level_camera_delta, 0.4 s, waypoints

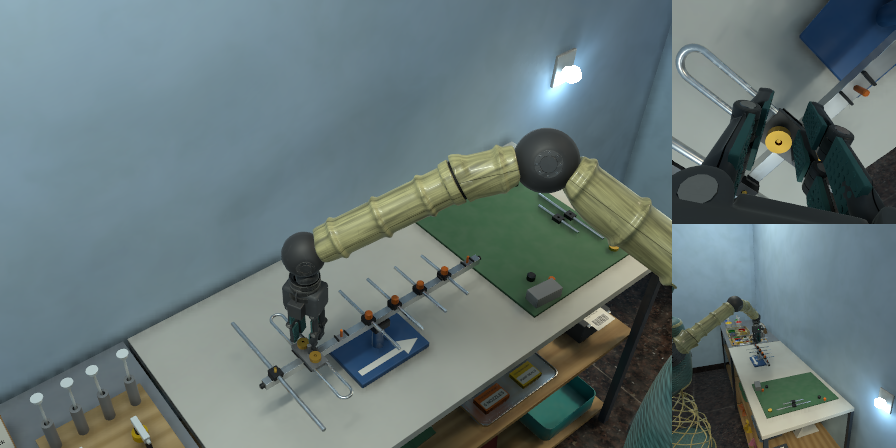R -67 1280 1089, 0 100 0, 89 0 -45, 31. Base. Camera 2231, 0 67 75, 100 0 0

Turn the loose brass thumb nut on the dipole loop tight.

R485500502500421500501 B500500500
